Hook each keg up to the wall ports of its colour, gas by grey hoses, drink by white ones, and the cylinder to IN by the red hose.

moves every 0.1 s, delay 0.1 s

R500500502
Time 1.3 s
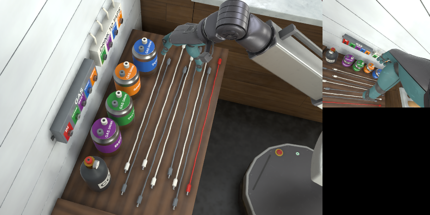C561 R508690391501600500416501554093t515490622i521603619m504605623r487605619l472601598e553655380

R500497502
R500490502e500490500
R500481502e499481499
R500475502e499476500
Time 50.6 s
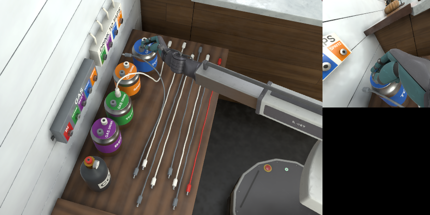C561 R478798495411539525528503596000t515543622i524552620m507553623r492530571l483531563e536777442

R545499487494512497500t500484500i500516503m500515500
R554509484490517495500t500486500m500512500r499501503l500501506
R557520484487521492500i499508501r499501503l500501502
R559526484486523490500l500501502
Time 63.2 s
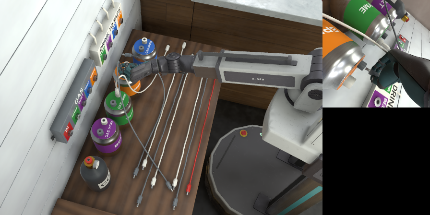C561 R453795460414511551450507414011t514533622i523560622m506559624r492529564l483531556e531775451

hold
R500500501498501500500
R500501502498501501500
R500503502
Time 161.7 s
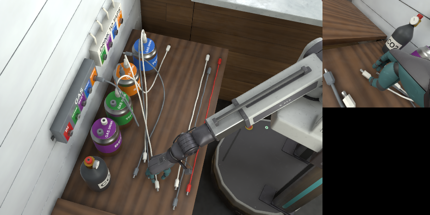C561 R491837351497598483402494483027t515526622i523568623m506569623r491531579l482532570e540781378

R499519493499510500500
R499519496500506500500
R499515499
R500509500
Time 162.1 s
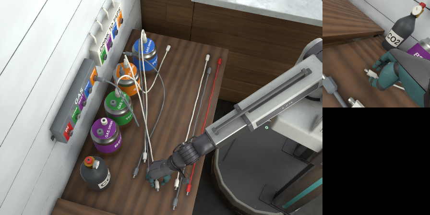C561 R490846348494598483400494496027t515526622i523568623m506569623r491531578l482532570e541789372

R500505501
hold
hold
hold
R499501502500501500500t500502500i500496500m500498500
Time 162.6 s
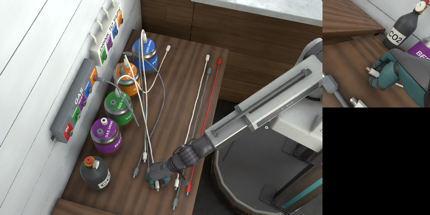C561 R490848348495598483400494496027t515527622i523568623m506569623r491531578l482532570e540790372

R500500502500502500500t500505500i500494500m500495500
R500500502i500494499
Rt499505500i500494499m500495500
Rt499504500m500495500
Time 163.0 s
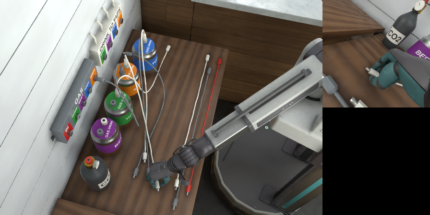C561 R490848349494598483400494498017t516531622i523562622m506564623r491531578l482532570e541790372

Rt499504500m500495500
Rt500501500i500503501m500499500
Rt500509497i500499500m500496498r500500498l500500499
Rt501517493i499494498m499492496r500499496l501499496
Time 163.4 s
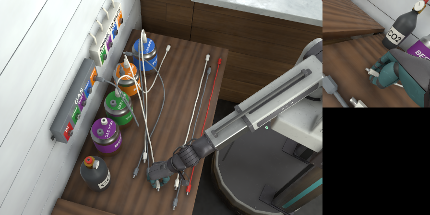C561 R490848349494598483400494498015t516532622i524562623m506562623r491531578l482532570e541790372

Rt502522490i498490497m499489494l502499496
Rt502520491m499489495r500499496l502500496
Rt501520492i499489497m500488495r500499496l502500496
Rr500499496l501499496
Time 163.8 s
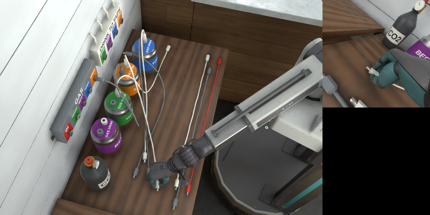C561 R490848349494598483400494498012t516535621i523561622m506561622r492530574l483531565e541790372

Rr500499496l501499496
Rr500499496l500499496
hold
R500495501r500499496l500500498
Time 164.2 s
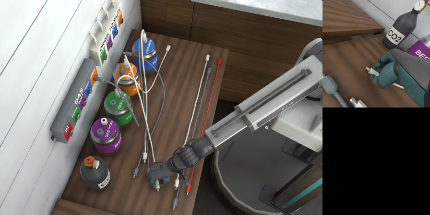C561 R490848349494598483400494498012t516534621i524561622m507561623r492529570l484530560e541790372

R500488501499500501500
R500474505498501503500r500500496l500501498
R500458510497503504500
R499448522498507503500
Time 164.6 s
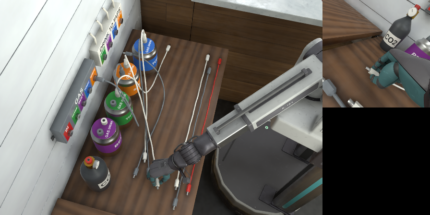C561 R490837350491598481400490500012t516534621i524561622m507561623r492528566l483531557e543782374

R498448537498512500500r500500497
R497450548498515499500
R496451551498516500500
R496452553499517501500
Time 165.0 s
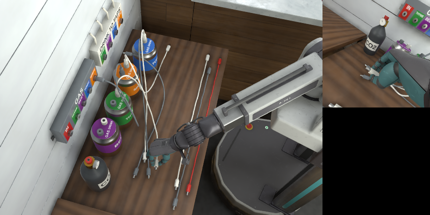C561 R489815368487597480402491520012t516534621i524561622m507561623r492528565l483531556e546764385

R495454555499518501500
R495455556498518501500
R495457557498518501500
R494460558499519501500
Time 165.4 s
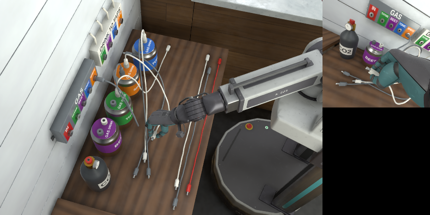C561 R488796390481596482411490544012t516534621i524561622m507561623r492528565l483531556e547749398

R493462560499520501500
R493464561498520502500
R493466563498521501500
R492470564499521500500
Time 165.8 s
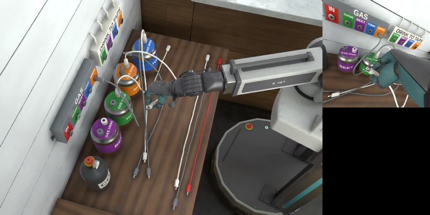C561 R485781416474595485427491568012t516534621i524561622m507561623r492528565l483531556e545736411

R491473565499521500500
R491477567499522500500
R490481568499522499500
R489485570499523498500
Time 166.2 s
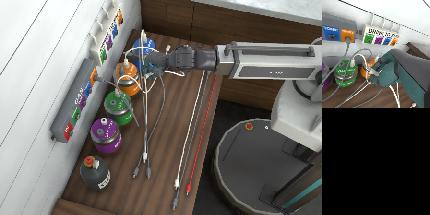C561 R482771443471595491452494587012t516534621i524561622m507561623r492528565l483531556e538728425

R489488570499523497500
R488493570499523497500
R487497571499523496500
R487502572499522495500
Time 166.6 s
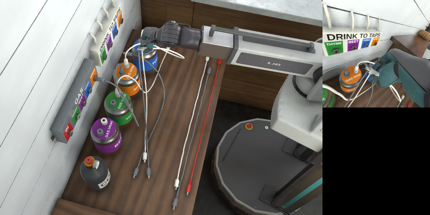C561 R478767472474597498482498598012t516534621i524561622m507561623r492528565l483531556e524723443

R487506571499522494500
R487509565499521494500
R488511556499518494500
R491509543500513496500
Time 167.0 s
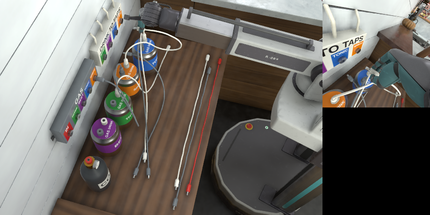C561 R473770499482598501511501599012t516534621i524560622m507561623r492528565l483531556e507724464

R495506528500508497500
R498503514500504498500
R499502506
hold
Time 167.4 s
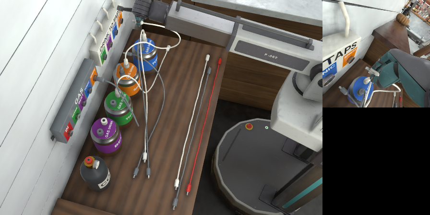C561 R472772506485599503519500598012t516534621i524560622m507561623r492528565l483531556e501725470

R500500501
hold
R495502502
R488506504500501501500
R482508505
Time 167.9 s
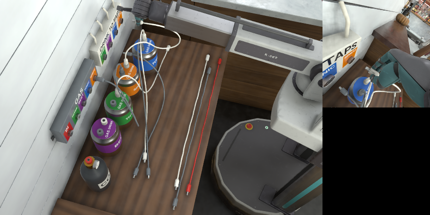C561 R471773507485599503519500598012t516534621i524560622m507561623r492528565l483531556e499726470

R479507506500501500500
R482504505500501500500
R488502504
R495500503
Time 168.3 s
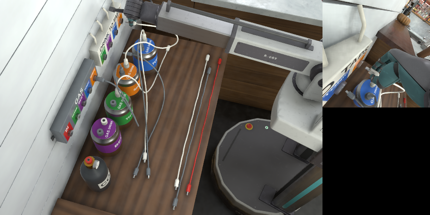C561 R463776509485599503521500598012t516534621i524560622m507561623r492528565l483531556e492727472

Rt502520492m498487494
R500500501
hold
hold
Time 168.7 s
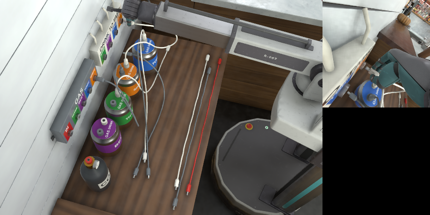C561 R462776509485599503520500598012t516534622i524561622m505560623r492528565l483531556e491728472

hold
hold
R500499502500499500500
R498498502
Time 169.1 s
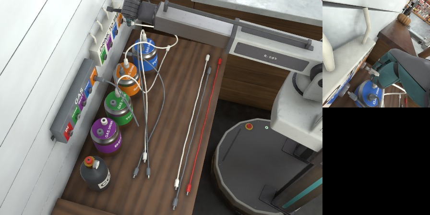C561 R462776509485599503520500598011t516534622i524561622m505560622r492528565l483531556e491728472

R497499502500499500500
R496500502
R496500503
R496499503
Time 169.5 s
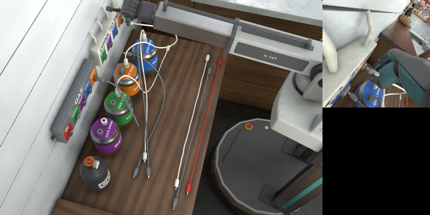C561 R460775509485599503519500598011t516534622i524560622m505560622r492528565l483531556e490727473

R497499502
R497500501500500500500
hold
hold
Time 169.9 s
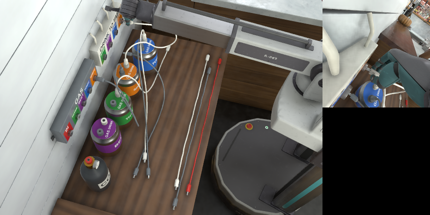C561 R460775510485599503519500598012t514534622i524560622m505560623r492528565l483531556e489727473

hold
R502500500
R505499499
R505498499500499500500
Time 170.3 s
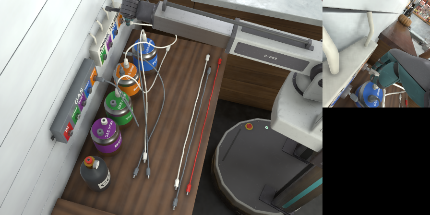C561 R461775509485599503519500598012t516534622i524560622m505560622r492528565l483531556e490727472

R503498500500499499500
R501498501
R500499501
hold
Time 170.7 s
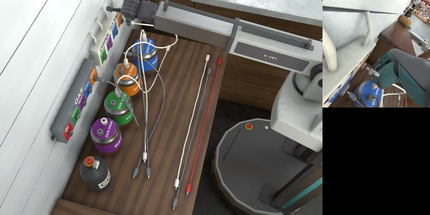C561 R461775509486599503518500598012t516534622i524560622m505560622r492528565l483531556e491727472

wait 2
R499500501500498503500
R498499501501496506500
R498499502501497505500
R497500502
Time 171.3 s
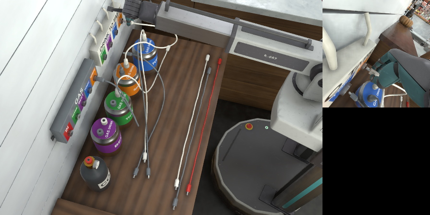C561 R461774509481598503515499599012t516534622i524560622m505560622r492528565l483531556e494727472

R495500502
R495500502
hold
hold
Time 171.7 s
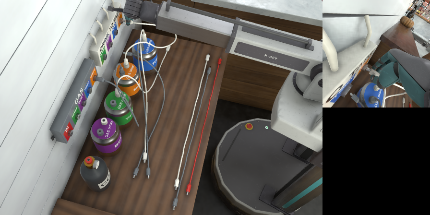C561 R460774509480598504515499599011t514534622i524560622m505560622r492528565l483531556e493727472

hold
R500500500
R504500499500500500500
R503501500499501497500
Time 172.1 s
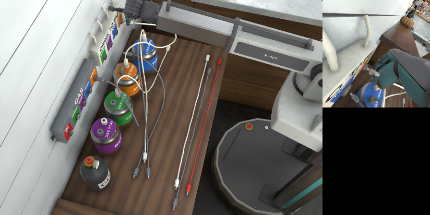C561 R460774509480598504515499599012t515534622i524560622m505560622r492528565l483531556e494727472

R502502502499502495500i497489497m501489495
hold
hold
hold
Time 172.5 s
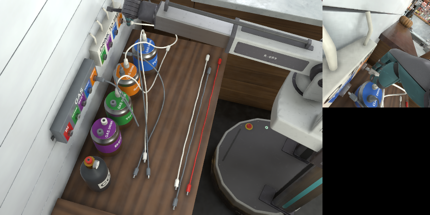C561 R461775509484599503516499599012t515534622i523560622m507560622r492528565l483531556e492727472

hold
hold
hold
R501501502
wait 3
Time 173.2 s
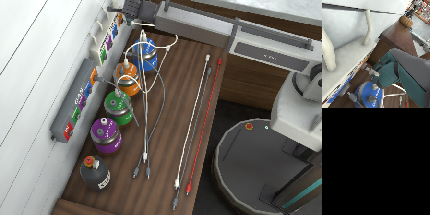C561 R461775509484599503516499599012t515534622i522560622m507560622r492528565l483531556e492727473

hold
R500499500500501500500
R499498500500502501500
R497499500
R496500502
R496500502
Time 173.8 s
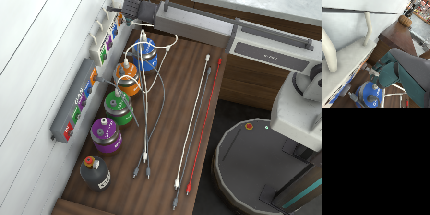C561 R460775509484599503518500598012t515534622i522560622m507560622r492528565l483531556e491727472

R496499503i499490497m499490495
hold
R497500502
hold
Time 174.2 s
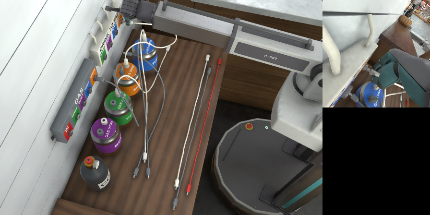C561 R460775510484599503518500598012t513534622i523560622m506560622r492528565l483531556e490727473

hold
Rt506521491m499489495
R499500501
R503500500
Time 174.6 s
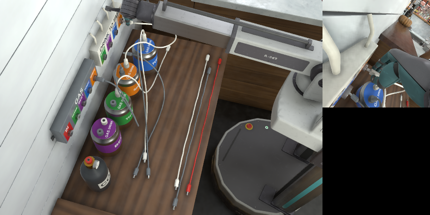C561 R460775510484599503518500598011t513534622i523560622m506560622r492528565l483531556e490727473

R505500499
R505501500500502500500
R503502501
R501501502
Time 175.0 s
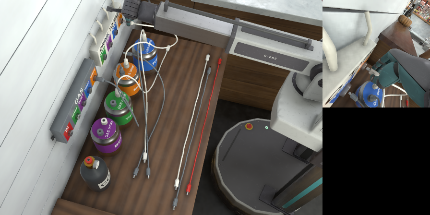C561 R461775509484599504519499598012t515534622i523561622m506560622r492528565l483531556e491727472

hold
hold
hold
hold
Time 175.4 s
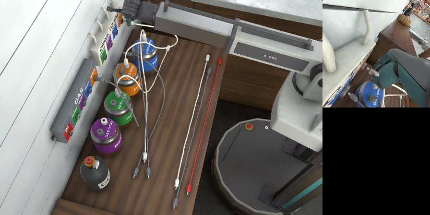C561 R461775509484599504520499598012t515534622i523561622m506560622r492528565l483531556e491728472

R500500501499499498500
R499500501499497497500
R497500502
R496500502
R496500502
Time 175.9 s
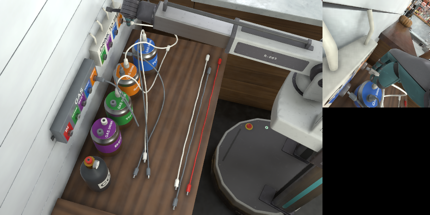C561 R460776509486599503517500599012t515534622i523561622m506560622r492528565l483531556e490727473

R496500502
hold
R498499502
hold
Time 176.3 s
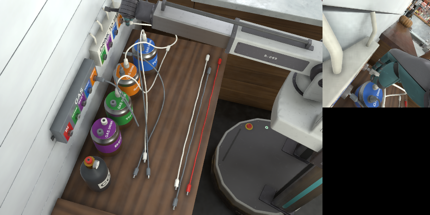C561 R460776510487599503517500598012t514534622i523560622m506560622r492528565l483531556e489727473

hold
R498500501
R499500501
R503500500
